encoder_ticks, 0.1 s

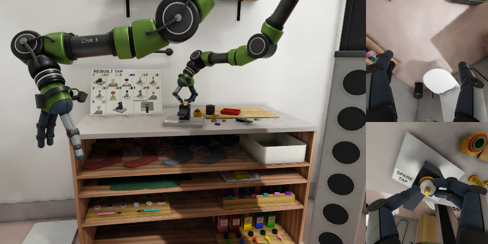R joints 5 22 64 41 -72 104, 633 -196 109, 2 3 -100, -45 -89 -4, 23, tips 0 -20 129, 12 19 130, -12 20 131. L joints 41 32 52 -27 -114 -45, 443 593 129, 0 0 -100, -100 0 0, 126, tips 0 75 145, 12 -74 147, -12 -74 147. Torso joints 782. Base. Camera -142 906 344, 56 -79 -24, -81 -58 1
2107,2299,2779,2514,1224,3228,23,0,-20,129,12,19,130,-12,20,131,2512,2416,2635,1738,753,1533,126,0,75,145,12,-74,147,-12,-74,147,782,0,0,2048

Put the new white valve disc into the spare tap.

2107,2300,2772,2516,1229,3224,26,0,-22,129,12,21,131,-12,22,131,2512,2416,2635,1738,753,1533,126,0,75,145,12,-74,147,-12,-74,147,782,0,0,2048
